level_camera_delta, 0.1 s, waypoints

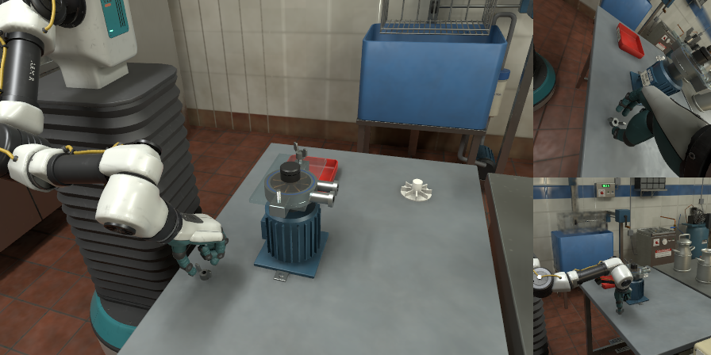R -151 516 535, 0 100 0, 73 0 68, 29, tips 15 25 124, 24 69 126, 7 68 125, -10 41 63, -21 39 56. Base. Camera 552, -3 53 85, 100 6 0

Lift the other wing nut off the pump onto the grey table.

R512420507489507481500t500500500i500500500m500500500r500499502l500500503 B500500500
